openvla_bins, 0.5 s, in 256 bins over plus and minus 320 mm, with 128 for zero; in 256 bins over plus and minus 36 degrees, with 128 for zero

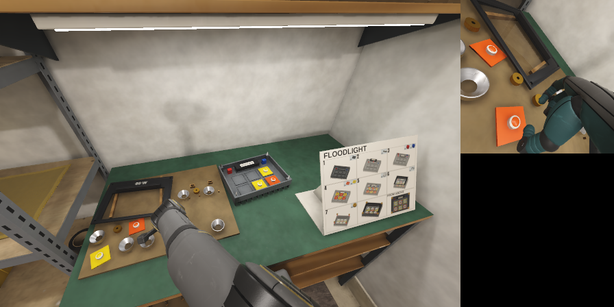R -195 237 606, 1 78 62, -39 -57 72, 25, tips 13 14 91, 14 65 92, 5 37 62. Base. Camera 619, 0 -79 -62

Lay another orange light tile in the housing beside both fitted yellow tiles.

128 131 130 128 127 127 80 128 128 128 128 128 128 128 128 128 128 128 128
